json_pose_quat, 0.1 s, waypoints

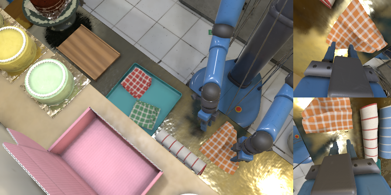R 529 60 920, 28 31 -91, 95 0 30, 29. L 540 238 901, 22 -7 -97, -83 -53 -15, 42. Base. Camera 863 80 2078, -20 -26 -94, -69 72 -5
{"right": {"position": [0.529, 0.060, 0.920], "rotation": [0.006, -0.674, -0.706, -0.217], "gripper": 0.029}, "left": {"position": [0.540, 0.238, 0.901], "rotation": [0.024, -0.868, 0.483, -0.115], "gripper": 0.042}, "base": [0.000, 0.000, 0.000]}

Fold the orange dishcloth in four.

{"right": {"position": [0.554, 0.087, 0.905], "rotation": [0.021, -0.673, -0.706, -0.220], "gripper": 0.028}, "left": {"position": [0.554, 0.253, 0.895], "rotation": [0.043, -0.837, 0.538, -0.092]}}
